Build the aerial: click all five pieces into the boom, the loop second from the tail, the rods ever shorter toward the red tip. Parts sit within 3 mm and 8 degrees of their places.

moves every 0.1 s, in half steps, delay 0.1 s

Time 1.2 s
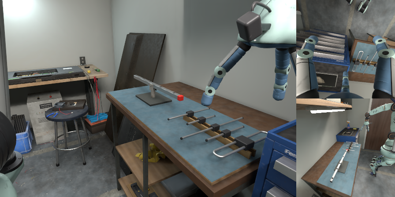C520 R544526320500600500482500598142t500418647i571541647m429541647e462443302

hold
B500501500
B500503500
B499506500
B499509500
B499512500
B499515500
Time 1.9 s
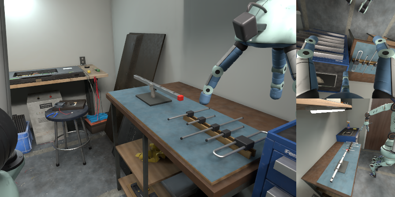C520 R543526322500600500482500598142t500418647i571541647m429541647e461443304

B498518500
B498520500
B498523500
B497525501
B497528501
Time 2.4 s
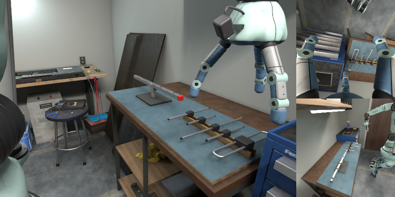C520 R540526332500600500482500598142t500418647i571541647m429541647e459443314

B497530500
B497532500
B497533500
B496534500
B496536500
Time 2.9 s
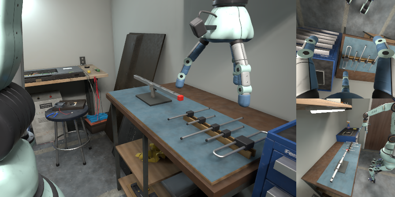C520 R536526348500600500482500598142t500418647i571541647m429541647e454443330

B496538501
B496538501
B496539500
B497539500
B496540500
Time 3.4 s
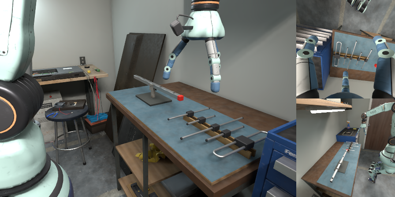C520 R530526368500600500482500598142t500418647i571541647m429541647e448443350

B496540500
B496539500
B496539501
B496538501
B496537500
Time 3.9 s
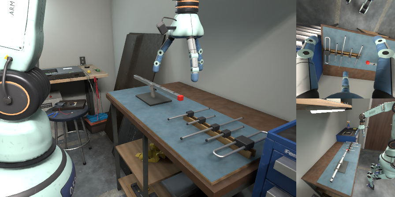C520 R524526389500600500482500598142t500418647i571541647m429541647e442443371

B497536500
B497536500
B497534500
B497531500
B497530501
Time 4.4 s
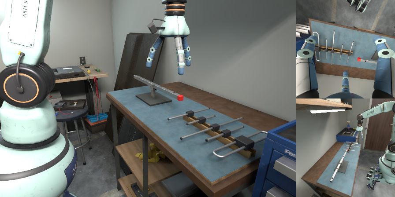C520 R518527408500600500482500598142t500418647i571541647m429541647e437443389

B497528501
B497525500
B497523500
B498520500
B499517500
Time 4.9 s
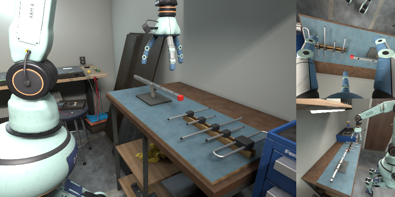C520 R514526422500600500481500598142t500418647i571541647m429541647e433443403

B499515500
B499512500
B499509500
B499506500
hold
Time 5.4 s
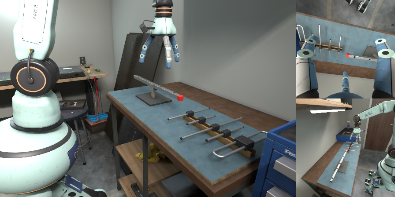C520 R512526430500600500481500598142t500418647i571541647m429541647e431443411

hold
hold
hold
hold
R511506492t500507500i494497500m506497500
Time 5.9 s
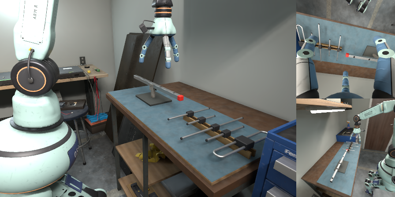C520 R512526430500600500481500598142t500418647i571541647m429541647e430443411

R525512481t500512500i490494500m510494500
R545522466500496500500t500511500i490494500m510494500
R561530454500490500500t500509499i491495499m509495499
R570536447500488500500t500506500i491495500m509495500
R572536446500490498500t500505500i490495500m510495500
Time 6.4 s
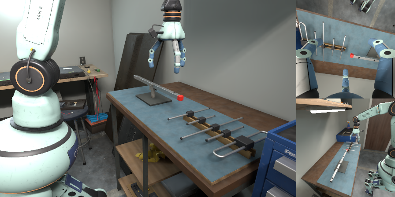C520 R521531423500600500478500598122t500431647i559534647m441534647e439446412

R575536442500490498500t500505500i490494500m510494500
R575536444498490500500t500507500i490494500m510494500
R575538444498490500500t500508500i490494500m510494500
R575538444498488498500t500508500i490494500m510494500
R575536444500488498500t500508500i496498500m504498500
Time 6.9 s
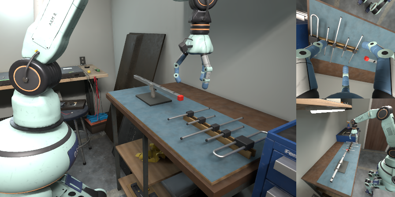C520 R541541408499600500468500595093t500441647i545526647m455526647e459456409

R575536444500490498500t500508500i496497500m504497500
R575540444498490498500t500509500i497498500m503498500
R572544446498488498500t500505500i499499500m501499500
R566552451500488498500t500506499i488493498m512493498
R559562456500490498500t500504500i499500500m501500500
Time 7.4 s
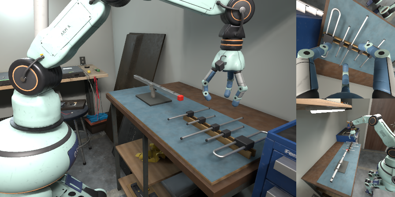C520 R561551393499600500458500591074t500453647i538522647m462522647e478472403

R547562464498490498500t500508499i491495498m509495498
R536556473498490498500t500502500i504503500m496503500
R525540483
R516524490500498498500i505503501m495503501
R509510495
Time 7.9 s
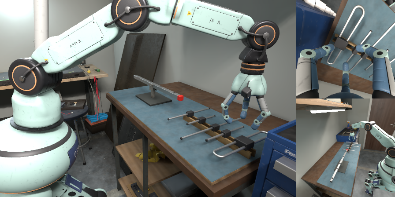C520 R573565384499600500451500587065t500458646i534520646m466520646e489489398

hold
R500500500
hold
hold
R502510500
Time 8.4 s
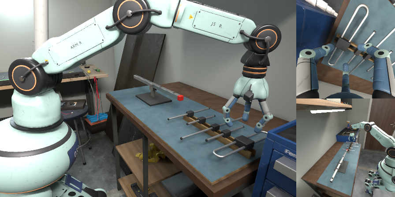C520 R574567384500600500451500587069t500458646i537522647m463522647e490490397

R502522500
R502536498
R502548498
R502550500
R502546500t500504500i496497500m504497500
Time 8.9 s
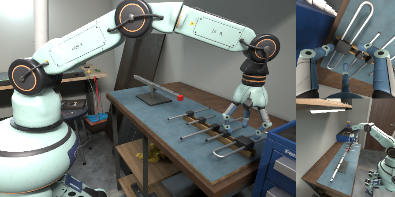C520 R575574383500600500451500587069t500458646i537522647m463522647e491493397

R500534500
R500520500t500504500i496497500m504497500
R500508500t500504500i496498500m504498500
R500504500t500504500i495498500m505498500
Rt500499500i496498500m505498500
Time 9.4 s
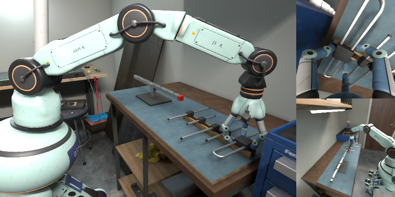C520 R575582383500600500451500587060t500462646i533519647m467519647e493496397

Rt500499500i496497500m504497500
Ri496497500m504497500
R500500500i496497500m504497500
Ri495497500m504497500
Ri495496500m505496500
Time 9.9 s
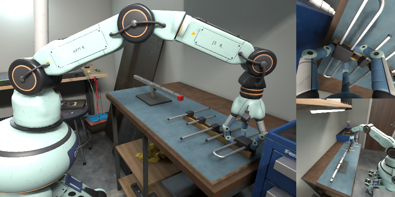C520 R575582383500600500451500587053t500461647i528517647m473517647e493496397

Ri495496499
Rt500501500i495496499m501499499
Rt500511497i486491494m514491494
Rt500523493i474484486m527484485
Rt500532488i465479477m536479477
hold
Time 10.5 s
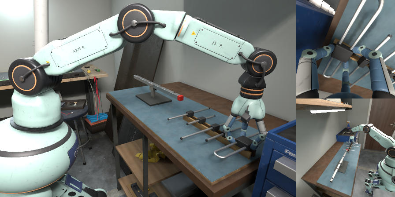C520 R575582383500600500451500587048t500461646i524514646m475515646e493496397

R500496500
R500482500m534479478
R500464500
R497438506
R492418515
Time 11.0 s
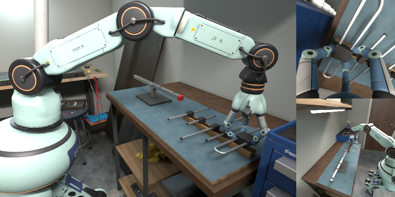C520 R575577383500600500451500587047t500462646i524514646m476515646e492495397

R478428543
R464450572
R455466587
R455474589
R453476590
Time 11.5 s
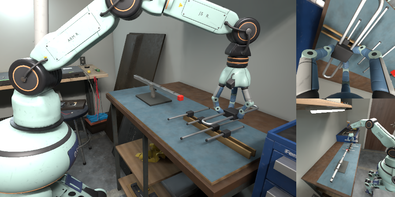C520 R566562399501600500451500587047t500462646i524514646m476515646e484480404

R453478590
R453478590
R453476590
R453476590
R453478590
